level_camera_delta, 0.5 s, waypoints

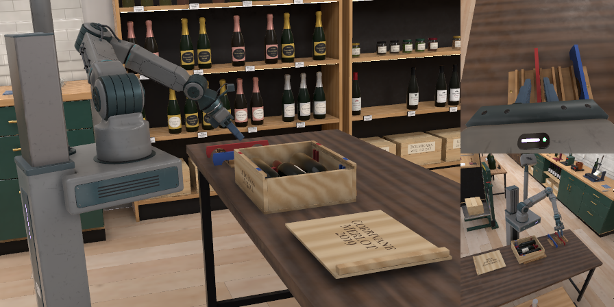R 8 415 1865, 59 79 16, 25 0 -97, 26. Base. Camera 1306, -1 25 97, 100 5 0

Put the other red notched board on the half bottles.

R509529502500500500500 B500500500
